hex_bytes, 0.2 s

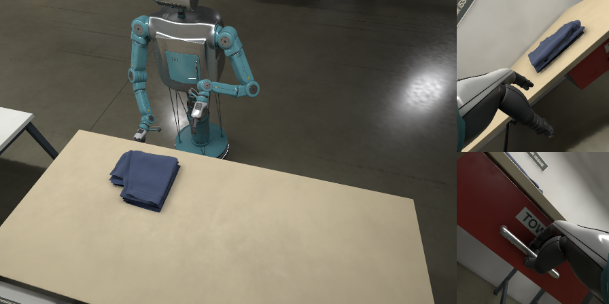R -549 1258 958, -18 69 -70, -17 -72 -67, 7, tips 14 31 123, 20 52 123, 5 53 122. L -170 1049 973, -5 98 -20, 23 21 95, 96, tips 15 10 124, 21 -102 125, 4 -105 126. Base. Camera 1951, 0 80 60, 100 -1 0

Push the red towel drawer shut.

7F97F97CA8008008009EE80C78F80A80F85C8067F3852813800800800800800800000800800800800800800800800800800800800
